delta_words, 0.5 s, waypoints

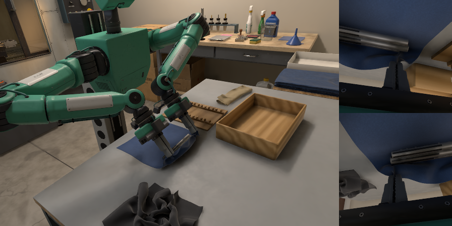R -31 465 581, 53 76 -38, 58 0 82, 2. L 62 462 710, 53 76 -38, 58 1 82, 3. Base. Camera 514, -3 48 88, 100 6 0

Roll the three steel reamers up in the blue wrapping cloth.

R left 17 down 10 away 12 tipnear 2 tipright 3 close 1 L left 17 down 11 away 12 tipnear 2 tipright 3 open 1 B500500500
